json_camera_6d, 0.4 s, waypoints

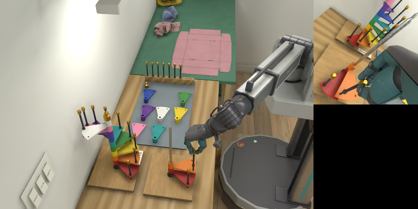R 146 179 1213, 6 75 66, -93 -20 31, 5, tips 15 38 122, 23 59 122, 6 58 123, -8 29 63, -17 31 56. Base. Camera 1966, -4 -74 -67
{"arm": {"position": [0.146, 0.179, 1.213], "rotation": [-0.363, 0.633, -0.684, -0.930, -0.198, 0.310], "gripper": 0.005, "thumb": [0.015, 0.038, 0.122], "index": [0.023, 0.059, 0.122], "middle": [0.006, 0.058, 0.123], "ring": [-0.008, 0.029, 0.063], "little": [-0.017, 0.031, 0.056]}, "base": [0.000, 0.000, 0.000]}

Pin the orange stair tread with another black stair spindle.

{"arm": {"position": [0.146, 0.187, 1.220], "rotation": [-0.362, 0.633, -0.684, -0.930, -0.197, 0.310], "gripper": 0.000, "thumb": [0.014, 0.045, 0.120], "index": [0.023, 0.058, 0.122], "middle": [0.006, 0.051, 0.120], "ring": [-0.008, 0.029, 0.062], "little": [-0.017, 0.031, 0.057]}, "base": [0.000, 0.000, 0.000]}
